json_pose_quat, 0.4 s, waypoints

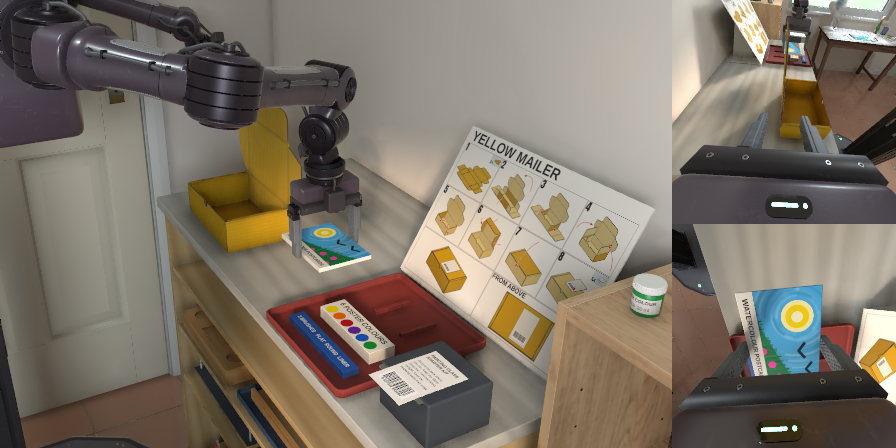R 467 -321 109, 1 0 -100, 100 -1 1, 100. L 523 225 193, -3 -91 -42, -100 3 2, 46. Base. Camera -124 -1415 748, 44 79 -44, 87 -49 0
{"right": {"position": [0.467, -0.321, 0.109], "rotation": [0.004, 0.712, 0.702, 0.001], "gripper": 0.100}, "left": {"position": [0.523, 0.225, 0.193], "rotation": [0.390, 0.591, -0.601, 0.370], "gripper": 0.046}, "base": [0.000, 0.000, 0.000]}

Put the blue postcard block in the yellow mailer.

{"right": {"position": [0.426, -0.172, 0.113], "rotation": [0.001, 0.712, 0.702, 0.001], "gripper": 0.097}, "left": {"position": [0.522, 0.226, 0.193], "rotation": [0.389, 0.591, -0.601, 0.370]}}
